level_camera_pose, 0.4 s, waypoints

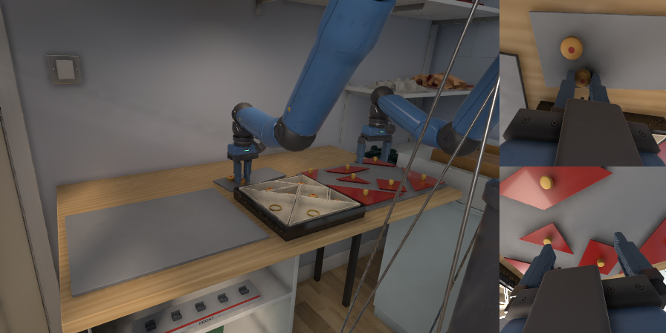R 461 352 1116, 0 100 0, 96 0 28, 94. L -13 409 1031, 0 100 0, 86 0 50, 25. Base. Camera 438, 1 33 94, 100 -3 0
R615588529500600500596500528094 L497602508500600500586500550025 B500500500

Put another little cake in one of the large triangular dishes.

L497594508500600500586500550025
